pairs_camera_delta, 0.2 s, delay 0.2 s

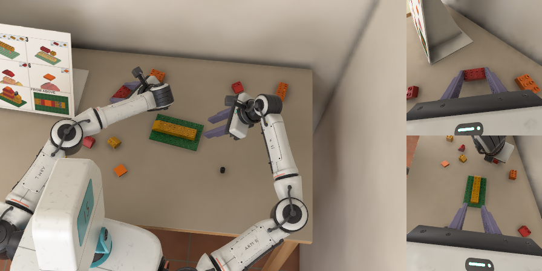R 23 -25 1598, -59 22 78, 26 -86 44, 42. L -276 -141 1733, -59 -9 80, 60 -72 36, 62. Base. Camera 1520, 2 -44 -90

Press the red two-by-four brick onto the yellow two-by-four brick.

L: position x=+13 y=-14 z=-47 rotation rx=-0.4 ry=+2.0 rz=+4.3 grip=-10 | base forward=+0 left=+0 turn_left=+0.0
